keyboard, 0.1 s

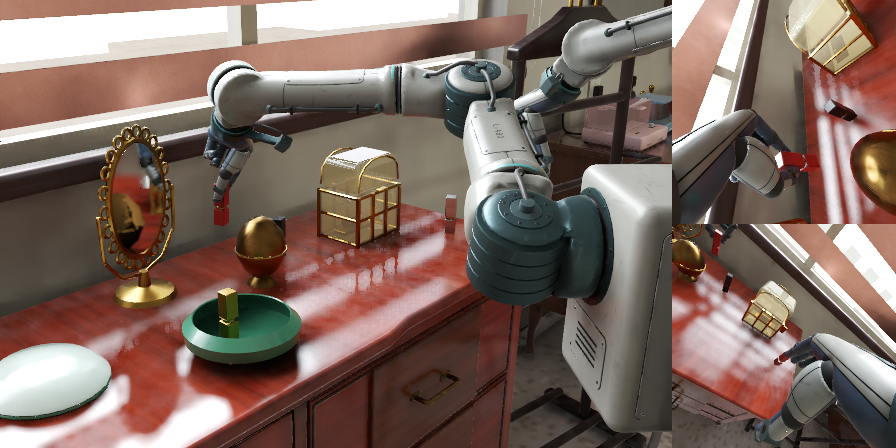R 300 333 1222, 1 100 -1, -68 1 73, 93, tips 15 -10 122, 21 103 119, 4 105 123, -13 105 119, -28 101 98. L -186 376 1197, -39 92 6, -12 1 -99, 1, tips 15 -29 122, 17 -58 122, 7 -31 73, -8 -28 66, -16 -30 57. Camera 508, 0 34 94, 100 -1 0

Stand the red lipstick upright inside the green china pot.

L> d4 r12 s20 e1 j1 x1
